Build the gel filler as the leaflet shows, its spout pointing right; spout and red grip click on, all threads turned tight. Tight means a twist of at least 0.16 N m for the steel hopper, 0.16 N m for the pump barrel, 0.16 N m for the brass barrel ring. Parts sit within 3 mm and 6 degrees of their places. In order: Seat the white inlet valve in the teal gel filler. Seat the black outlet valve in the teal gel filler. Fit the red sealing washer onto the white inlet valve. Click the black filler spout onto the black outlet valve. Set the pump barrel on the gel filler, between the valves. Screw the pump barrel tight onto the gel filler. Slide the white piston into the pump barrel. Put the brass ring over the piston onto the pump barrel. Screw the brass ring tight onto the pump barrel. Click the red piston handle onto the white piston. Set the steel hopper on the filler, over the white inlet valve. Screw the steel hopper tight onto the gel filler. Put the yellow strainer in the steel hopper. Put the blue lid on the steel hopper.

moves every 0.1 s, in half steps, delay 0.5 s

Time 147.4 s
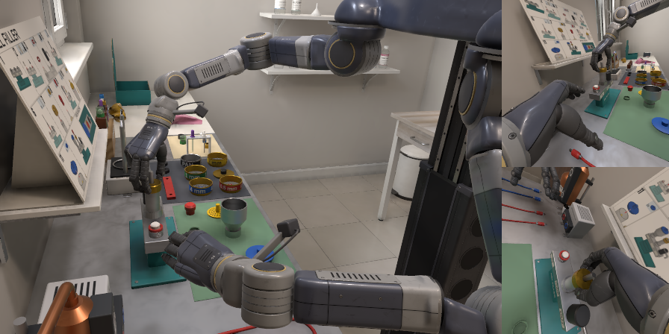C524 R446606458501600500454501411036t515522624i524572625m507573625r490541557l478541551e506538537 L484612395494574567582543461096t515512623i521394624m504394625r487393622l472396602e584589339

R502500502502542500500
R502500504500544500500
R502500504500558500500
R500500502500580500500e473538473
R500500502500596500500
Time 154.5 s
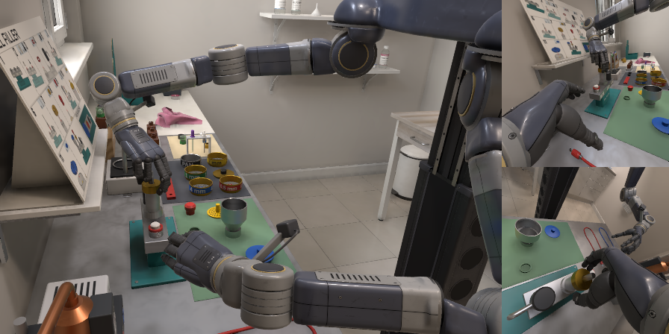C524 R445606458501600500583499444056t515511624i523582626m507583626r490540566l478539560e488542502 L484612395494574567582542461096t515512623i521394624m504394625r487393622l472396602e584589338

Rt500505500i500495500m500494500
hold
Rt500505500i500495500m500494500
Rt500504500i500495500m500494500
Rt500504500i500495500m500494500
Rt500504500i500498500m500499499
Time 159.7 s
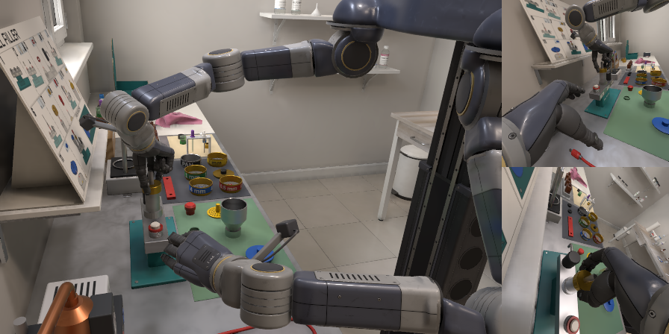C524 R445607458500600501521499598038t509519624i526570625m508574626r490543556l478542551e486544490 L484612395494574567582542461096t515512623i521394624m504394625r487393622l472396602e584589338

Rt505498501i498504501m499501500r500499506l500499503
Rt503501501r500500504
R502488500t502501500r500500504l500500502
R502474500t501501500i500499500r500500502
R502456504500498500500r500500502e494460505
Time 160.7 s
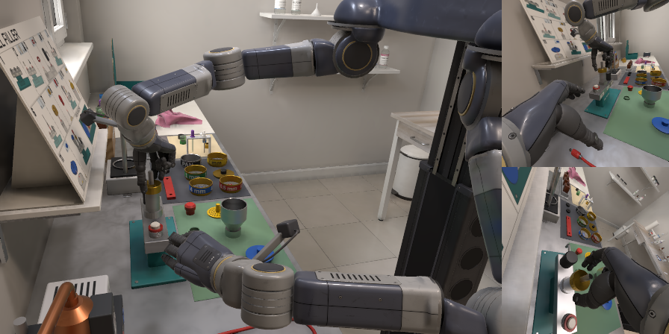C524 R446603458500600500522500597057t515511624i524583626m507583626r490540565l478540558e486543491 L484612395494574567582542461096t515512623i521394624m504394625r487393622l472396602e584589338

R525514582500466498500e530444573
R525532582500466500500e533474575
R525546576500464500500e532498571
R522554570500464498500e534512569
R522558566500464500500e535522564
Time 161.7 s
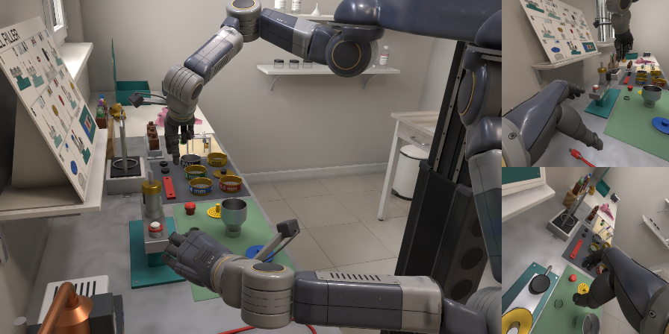C524 R454601489501600500469500595057t515511624i524582626m507583626r490540566l478539559e496517523 L484612395494574567582542461096t515512623i521394624m504394625r487393622l472396602e584589338

R512574537500470500500e534552536
R511568525500476500500e540570536
R508554515500486502500e537572526
R503538508500494502500e523556511
R502522502e506526501
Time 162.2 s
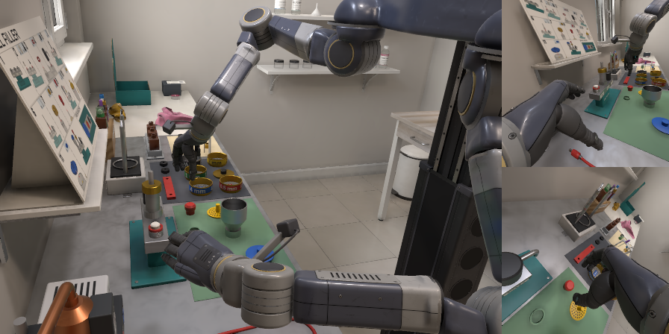C524 R459620504500600500438500579057t515511624i524582626m507583626r490540566l478539559e506523537 L484612395494574567582542461096t515512623i521394624m504394625r487393622l472396602e584589338

Re500510498
hold
hold
R502500500m500499500
R502508500t501505500i500498500m500497500
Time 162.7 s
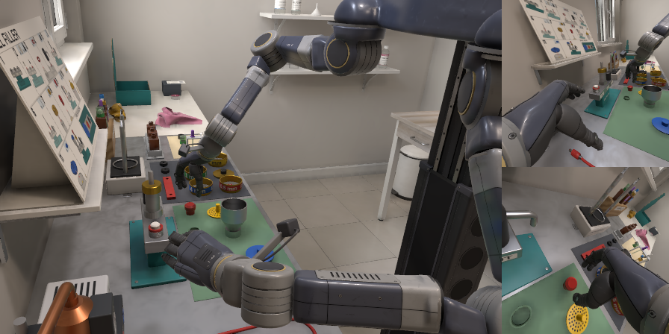C524 R461636509500600500427500568057t515511624i524582626m507583626r490540566l478539559e516539545 L484612395494574567582542461096t515512623i521394624m504394625r488393622l472396602e584589338

R502518500t502524497i499489499m499488498r500500498l501500499e508530499
R502530498t501506499i500497499m500496499r499500500l501500500e512544499
R502536498t500497500m500501500r500500501e507544493
R502534498i501504500r500500501l500500501e499530490
R502530500
R502524500
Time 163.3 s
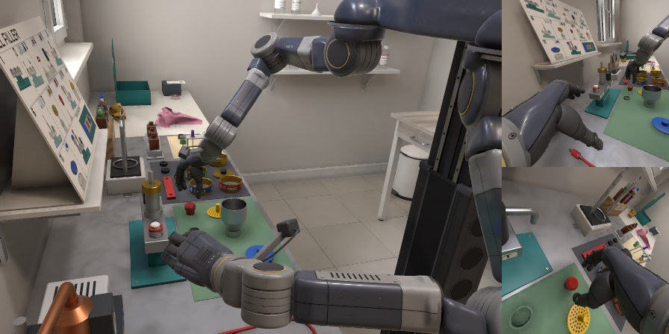C524 R461637509500600500427500568055t515512624i524582626m507582626r490540566l478539559e516540544 L484612395494574567582542461096t515512623i521394624m504394625r487393622l472396602e584589338

R504518500
Rt500499500
R502500500
hold
hold
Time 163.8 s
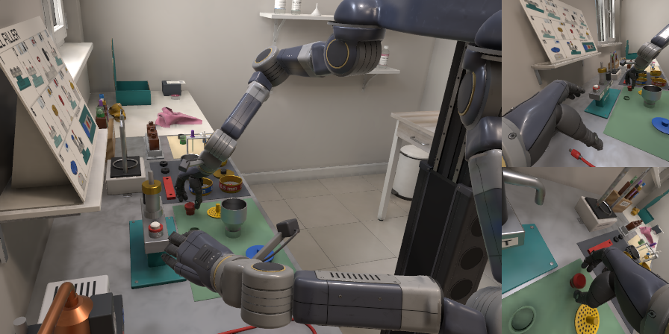C524 R460646509500600500427500568049t515515624i524579625m506579625r490540566l479539559e518550543 L484612395494574567582542461096t515512623i521394624m504394625r487393622l472396602e584589338

Rt500505500i500495500m500495500
hold
Rt500505500i500495500m500495500
Rt500504500i500496500m500495500
Rt500504500i500496500m500495500
Rt500504500i500496500m500495500
Rt500504500i500496500m500495500
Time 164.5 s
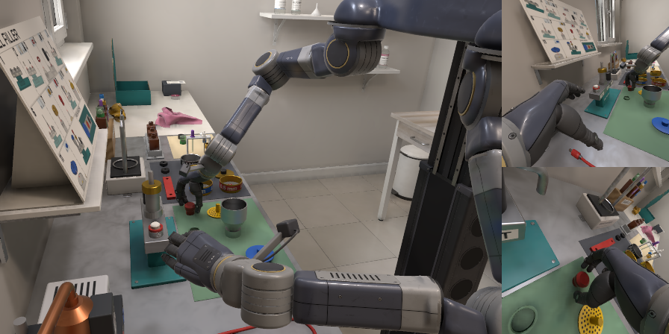C524 R461649509500600500427500568046t515516624i524577625m506577625r490540566l479539560e518552543 L484612395494574567582542461096t515512623i521394624m504394625r487393622l472396602e584589338

Rt500504500i500496500m500495500
Rt500504500i500496500m500495500
Rt499499500i500496500m500501500
Rt500506499i499499500m500498499
Rt501515497i499496499m500494498r500500497l500501498
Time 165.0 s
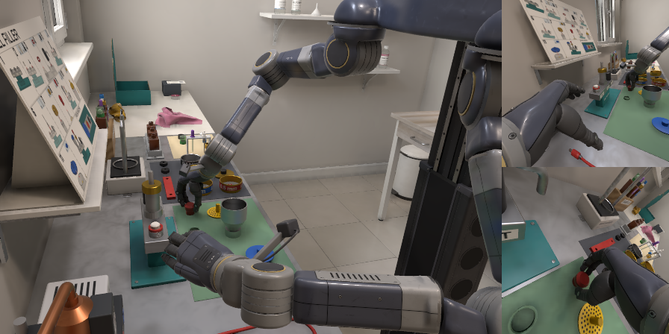C524 R461649509500600500427500568032t515522624i524570625m506569625r490540566l479539560e518552543 L484612395494574567582542461096t515512623i521394624m504394625r487393622l472396602e584589338

Rt502521495i499494498m499491497l501500497
Rt501515496i499494498m500492497r500500497l501500497
R502492500t501516496i499492498m500491497r500500497l501501498
R502478500m500490497r500500497l501500498
R500460496500496500500r500500497l500500498
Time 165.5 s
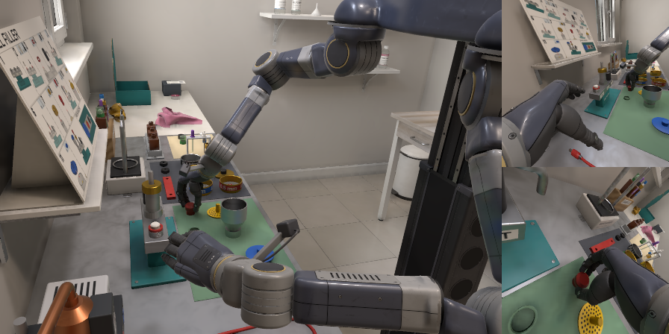C524 R461649509500600500427500568029t515523625i524568625m506567625r490540566l479539559e518552543 L484612395494574567582542461096t515512623i521394624m504394625r487393622l472396602e584589338

R499442488500490500500t501517496r500500497l500500498e495458509
R496430480500482500500i499492498l500500498e491442509
R493422471500474500500t502518495r500501497l500501498
R492420461500468500500l500501498
R489422455500464500500t502519495i498491498m499490496e492436501
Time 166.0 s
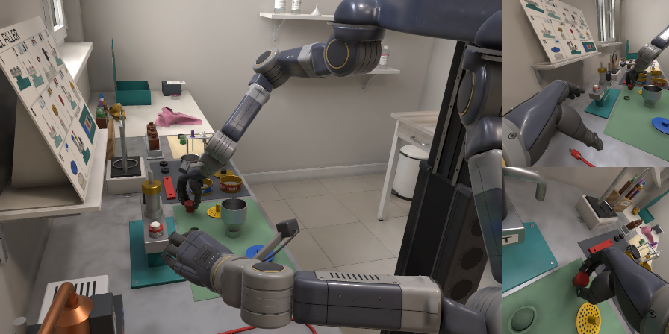C524 R461645509500600500427500568027t515525624i524567625m507567626r490540561l479540555e518550543 L484612395494574567582542461096t515512623i521394624m504394625r487393622l472396602e584589338

R489426453500464500500r500501499l500501499e489436495 Le498500500
R486428449500464500500l500501499e489440491
R486430447500466500500t502520494m500489496r499501499e491444491
R486432445500466500500e488444485
R485434441500464500500i499490497r499502499e488448481
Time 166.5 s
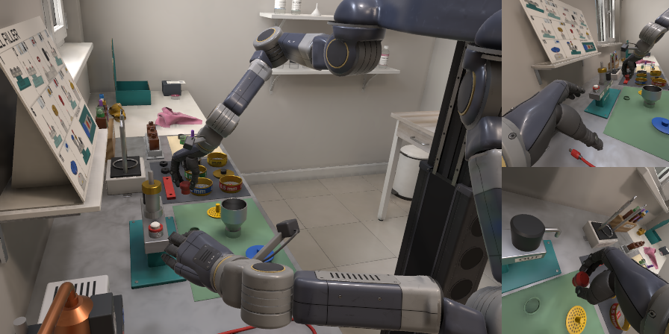C524 R458626501500600500413500549026t515525624i524567625m506566626r490541557l478541552e517536546 L484612395494574567582542461096t515512623i521394624m504394625r487393622l472396602e584589338

R483436440498464500500t501521494
R485438437498466500500e493480489
R483440438500466500500e491504495
R483446438500466500500e485516492
R483450436500468500500e481520490
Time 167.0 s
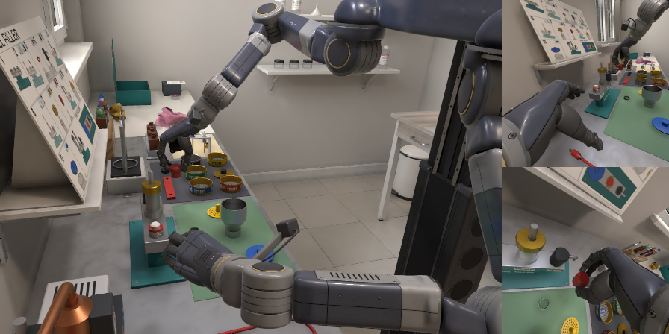C524 R454606487500600501402500517026t516525624i523567625m506566625r490542556l478542551e514519544 L484612395494574567582542461096t515512623i521394624m504394625r487393622l472396602e584589338

R483462440500472500500e474520481
R486478443500480500500
R491494457500488500500
R497510476
R499514492
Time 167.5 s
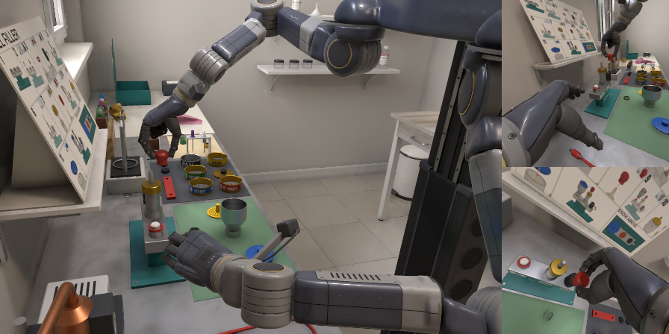C524 R449590469500600500401500484026t515526624i524567625m506566625r489543556l478542551e512515540 L484612395494574567582542461096t515512623i521394624m504394625r488393622l472396602e584589338

R502508498498500502500
hold
R502498502
hold
R502502500
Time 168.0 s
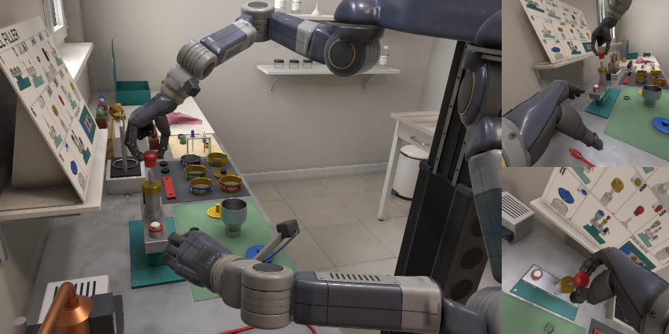C524 R446588458501600501404501471026t515526624i524567625m506566625r489543556l478542551e505518535 L484612395494574567582542461096t515512623i521394624m504394625r487393622l472396602e584589338

R500512502
R500516502
R502516502
R504510500
R504504500
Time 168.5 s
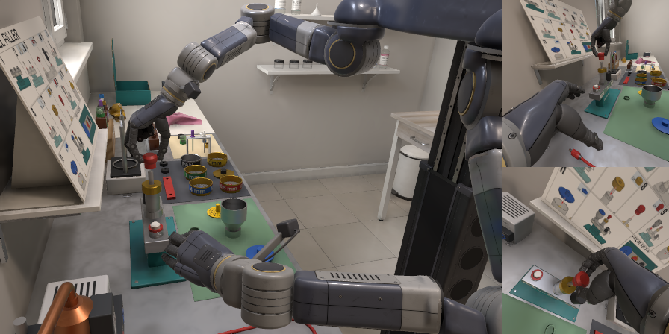C524 R445589458500600500404500471026t515526624i524567625m506566625r489543556l478542551e505519535 L484612395494574567582542461096t515512623i521394624m504394625r487393622l472396602e584589338

hold
hold
hold
R502502500
R502508500
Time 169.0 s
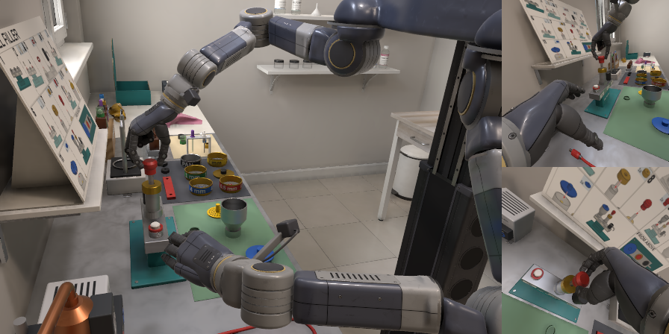C524 R445592458500600500404500471026t515526624i524567625m506566625r489543556l478542551e505522535 L484612395494574567582542461096t515512623i521394624m504394625r487393622l472396602e584589338

R502510500
R502508500e498498498
hold
hold
hold
Rt501511498i499495499m500494498
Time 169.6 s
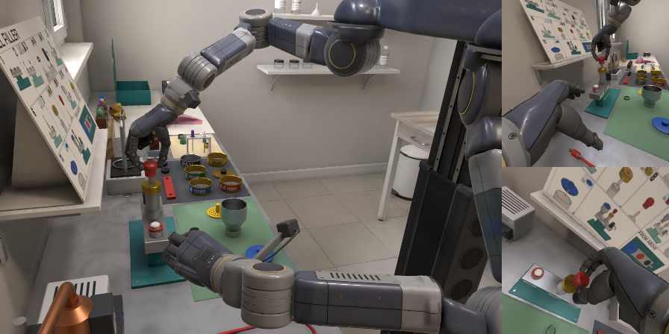C524 R445594458500600500404500471026t515526624i524567625m506566625r489543556l478542551e504523535 L484612395494574567582542461096t515512623i521394624m504394625r487393622l472396602e584589338

Rt501500500i500501500m500499500
Rt500499500i500502500m500502500
Rt500498500i500503500m500503500
Rt500497500i500504500m500504500
Rt500494500i500506500m500507500r500499502l500499501
Rt500495500i500504500r501496504l501497503
Rt500497500r500499505l500499504
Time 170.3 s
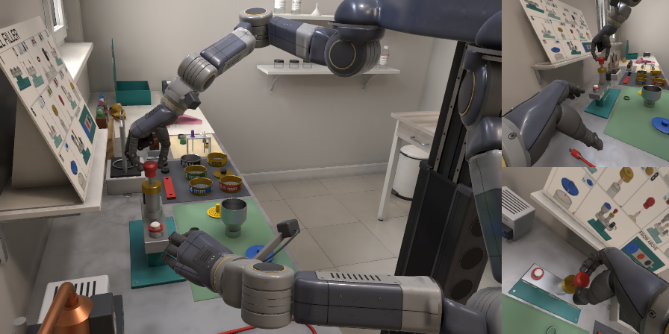C524 R445594458499600500404499471028t515524625i524568625m506567626r489543556l478542551e504522535 L484612395494574567582542461096t515512623i521394624m504394625r487393622l472396602e584589338

Ri500501500r500499503l501499503
Rr500501505l500501504
R502492500l501499504
R502478500l501499504
R504470500r500500502
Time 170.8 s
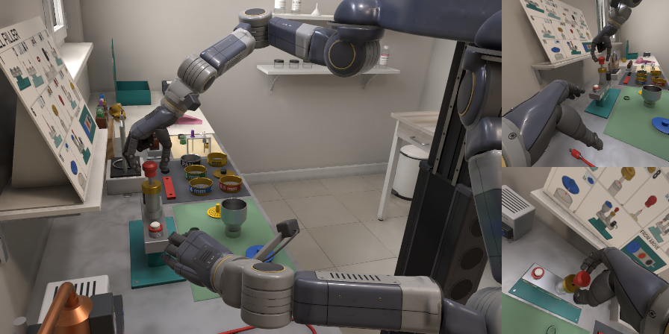C524 R445595458500600500404500471041t515518625i524574625m506575626r490540559l478539554e504522535 L484612395494574567582542461096t515512623i521394624m504394625r487393622l472396602e584589338

R504470500
R504476500r500499501
Rr500499501
hold
hold
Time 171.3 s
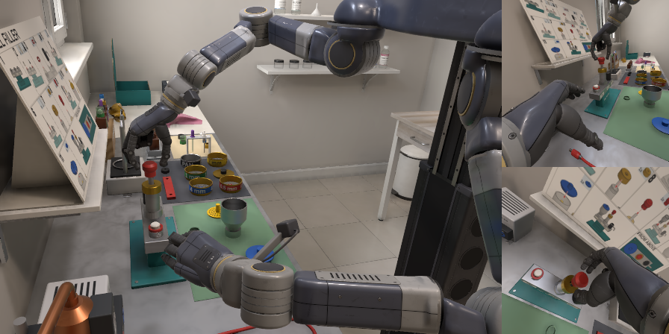C524 R445592458500600500404500471042t515518625i524575625m506575626r490541564l479539559e504521535 L484612395494574567582542461096t515512623i521394624m504394625r487393622l472396602e584589338

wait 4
Rt500506500i500495500m500494500
hold
Rm500494500
Rt500505500i500495500m500494500
Rt500505500m500494500
Rt500505500i500496500m500494500
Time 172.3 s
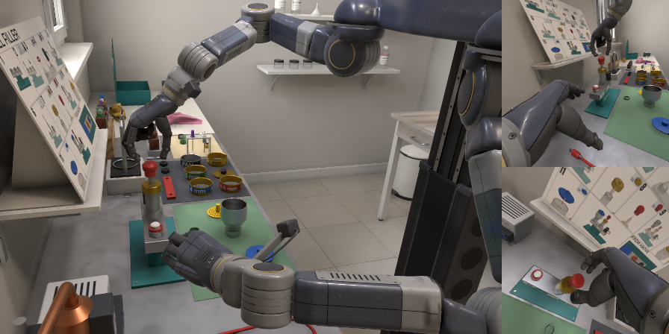C524 R446588458500600500404500471042t515518625i524575625m506575626r490540566l479539559e505519535 L484612395494574567582542461096t515512623i521394624m504394625r487393622l472396602e584589338

Rt500505500i500495500m500494500
Rt500505500m500494500
Rt500505500i500495500m500494500
Rt500505500i500495500m500494500
Rt500505500i500495500m500494500
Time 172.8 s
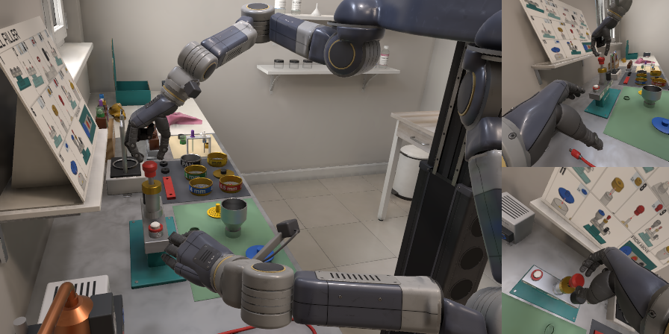C524 R446588458500600500404500471026t515526625i524568625m506566626r490540566l479539559e505519535 L484612395494574567582542461096t515512623i521394624m504394625r487393622l472396602e584589338

Rt500505500i500495500m500494500
Rt500505500i500495500
Rt500505500i500495500m500497499
R502506500t500506500i500495500
R502516500t500503499i499499499m500498499
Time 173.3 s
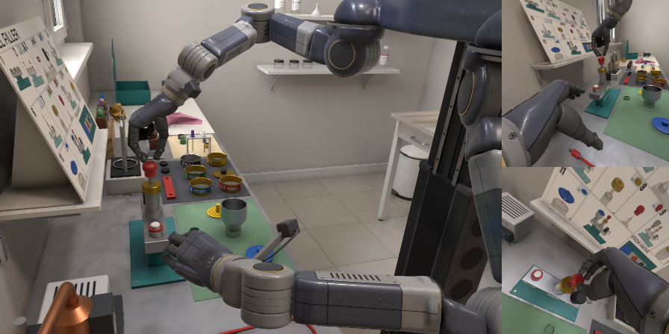C524 R446588458500600500404500471011t515533625i524561625m506557626r490540566l479539559e505519535 L484612395494574567582542461096t515512623i521394624m504394625r487393622l472396602e584589338

R504524500t500508497i499497498m500496498r500500499l500501499
R502530502t502515494i498494497m500493496r500500497l500500497e493512495
R500534502t503519493i499493498m499492496l501500497
Rt502517494i499495499r500500497l501500497
R496522504t502511496i500500501m499496499r500500497l501501497
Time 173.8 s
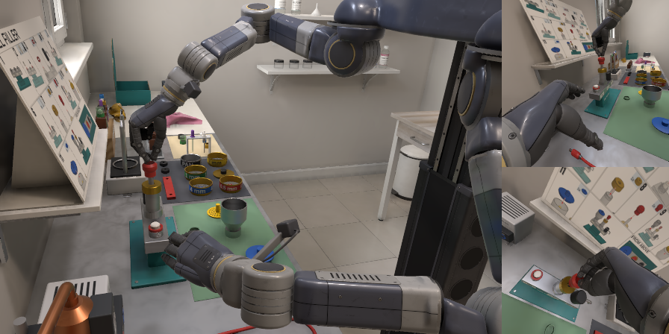C524 R446589458500600500404500471000t515540625i524553626m506551625r490540566l479539559e505519535 L484612395494574567582542461096t515512623i521394624m504394625r487393622l472396602e584589338

R496508504t501509498i500501501m500497500
R498496504t501509497r500501498l500501499
R498482504
R500478502500500500500r500501500
R506484501m500499498l500500501
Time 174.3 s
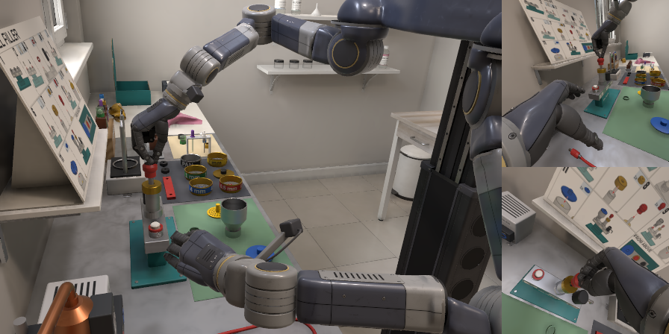C524 R446590457499600500404499471000t514540625i523549624m506548624r490540563l479539556e504520535 L485612395493574567581543461096t515512623i521394624m504394625r487393622l472396602e583588338

Rt501509497i500498499
Rt501511497m500497498
Rt501512496i499496498m500496498r499500499l500500499
R504494502500498500500t501507498i500501500m500500499
R510480503500496500500t499485502i502518503m501520503r500500502l500500501
